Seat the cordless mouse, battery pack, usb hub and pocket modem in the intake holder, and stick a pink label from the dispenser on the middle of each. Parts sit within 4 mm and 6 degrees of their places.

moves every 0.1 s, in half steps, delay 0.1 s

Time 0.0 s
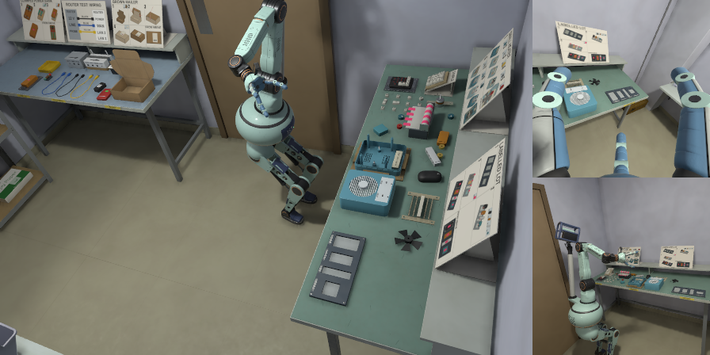C545 R450775628551519416415526454142t500418647i571541647m429541647e463741752

hold
B501499500
B503496500
B507493500
B511489500
B514485500
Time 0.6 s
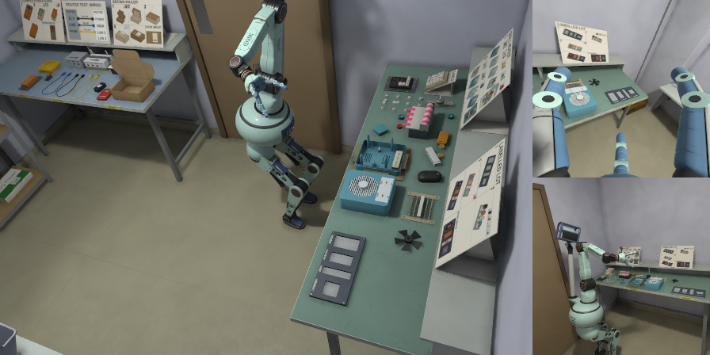C545 R451775626551519416415526454142t500418647i571541647m429541647e463741750

B517482500
B520479499
B523475499
B526472500
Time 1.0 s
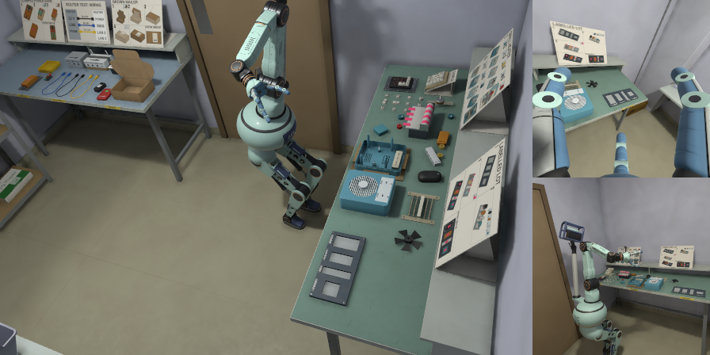C545 R453775614551519416415526454142t500418647i571541647m429541647e467741736

B528470500
B530468500
B532466499
B533465499
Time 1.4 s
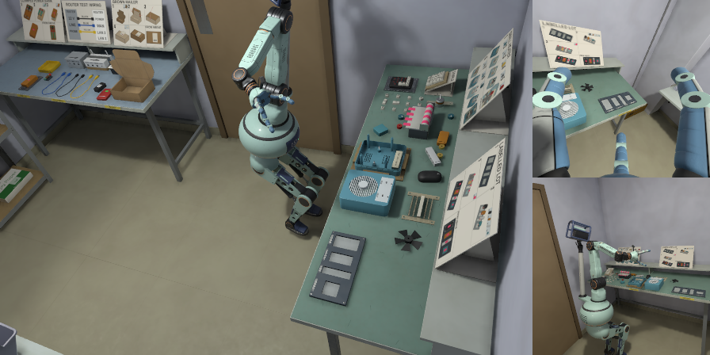C545 R457775598551519416415526454142t500418647i571541647m429541647e470741722

B535463500
B536462500
B536462499
B536461499
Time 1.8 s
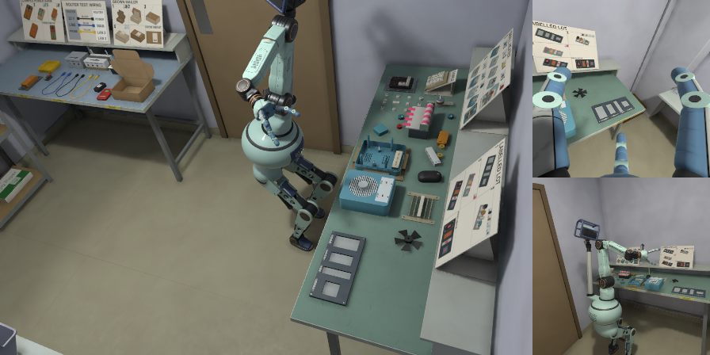C545 R462775574551519416415526454142t500418647i571541647m429541647e476741696

B536461500
B536462500
B535463499
B534464499
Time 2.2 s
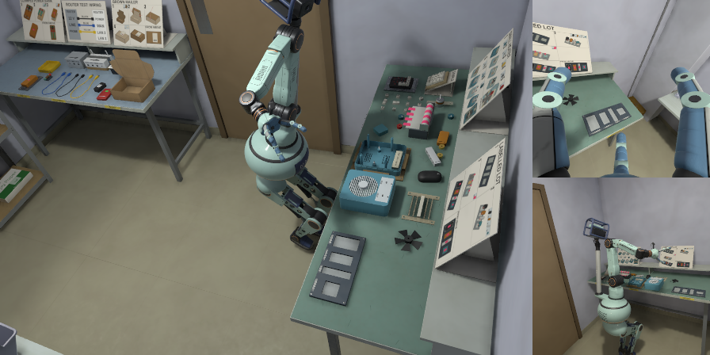C545 R466775554551519416415526454142t500418647i571541647m429541647e479741678

B533465500
B532466500
B529469500
B527471499
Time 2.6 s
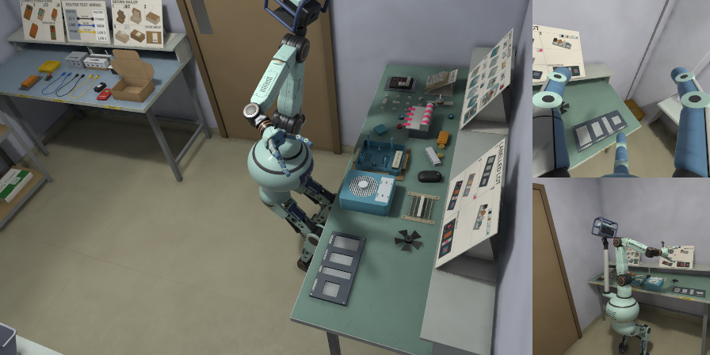C545 R471775534551519416415526455142t500418647i571541647m429541647e484741658

B524474499
B521477500
B519481500
B516484500
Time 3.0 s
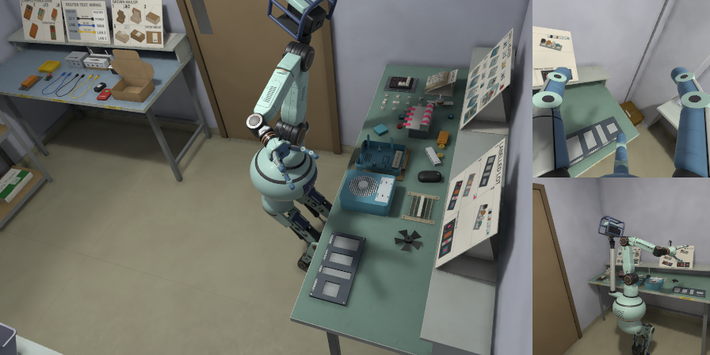C545 R474775517551519416415526455142t500418647i571541647m429541647e488741640

B513487500
B509490500
B505494500
hold
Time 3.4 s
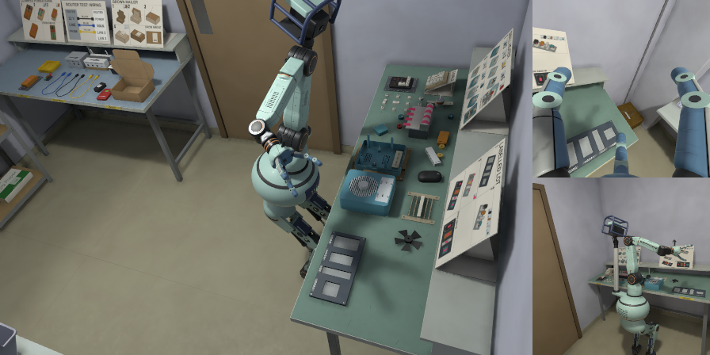C545 R476775510551519416415526455142t500418647i571541647m429541647e489741634

hold
hold
hold
hold
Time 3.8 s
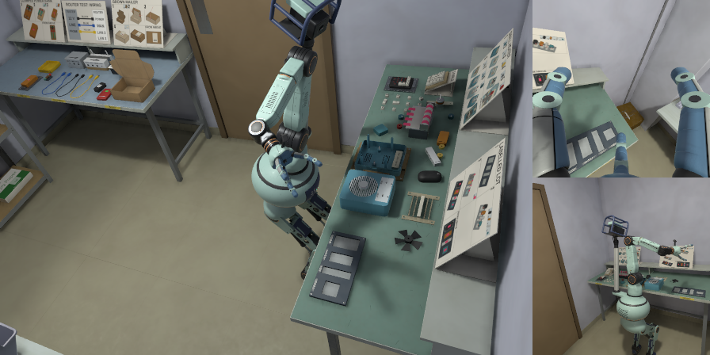C545 R476775510551519416415526455142t500418647i571541647m429541647e489741634

R512510490508494508500t500512500i490494500m510494500
R526522481516486516500
R541532477521480525500t500510499i491495499m509495499
R553538479527476531500t500507499i491495499m509495499
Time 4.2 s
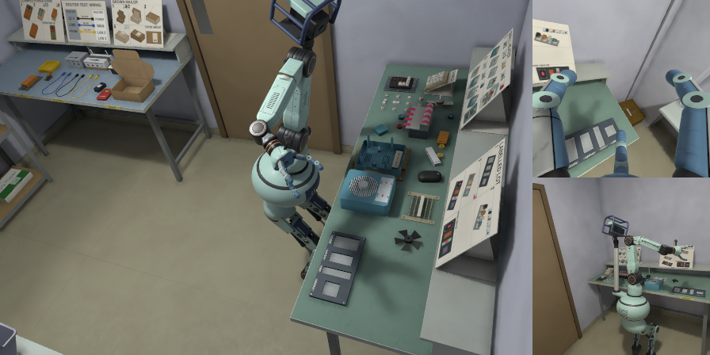C545 R479778508553527420416524452129t500428647i563536647m437536647e488741632

R562542492529474539500t500506500i490495500m510495500
R570546502527472543500t500505500i489494500m510494500
R578548514523470543500t500506500i489494500m511494500
R583552524521470543500t500507500i490494500m510494500
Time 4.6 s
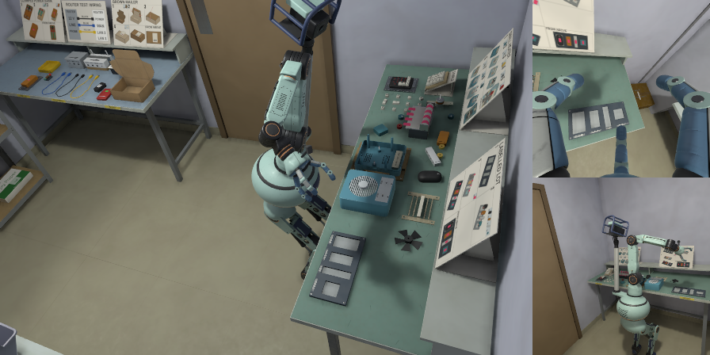C545 R492788506555556439421512440107t500436647i552530647m448530647e484740627

R587552532515468540500t500508500i496497500m504497500
R591554540511468536500t500508500i496497500m504497500
R593558548507466530500t500509500i497498500m504498500
R593558552503466524500t500504500i499500500m501500500
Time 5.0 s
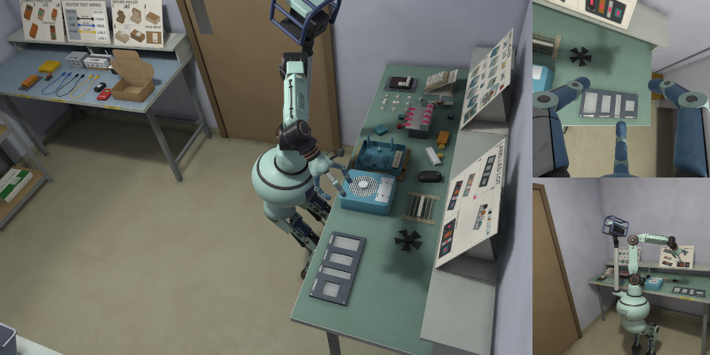C545 R511800513547578458436498424088t500445647i543525647m456525647e482740626

R593560556502466518500t500504500i490494499m510495499
R593560558502466512500t500504500i499499500m501499500
R593560562500466508500t500508500i491495499m509494499
R592560564500468504500t500502500i503502500m497502500
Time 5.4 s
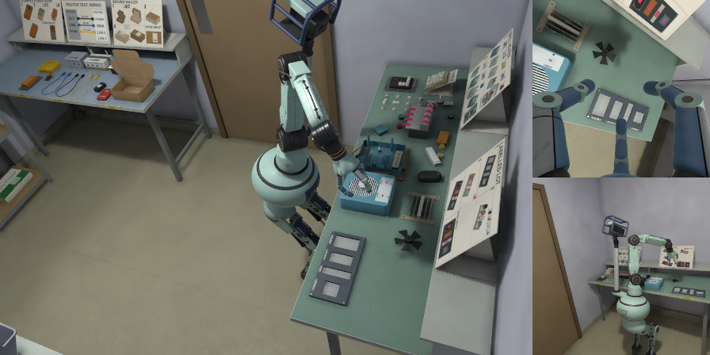C545 R534815527543586472461490409074t500452647i538521646m462522646e480739625

R590560568500468502500
R586560570500470500500
R584558570500472500500
R586560572500472500500
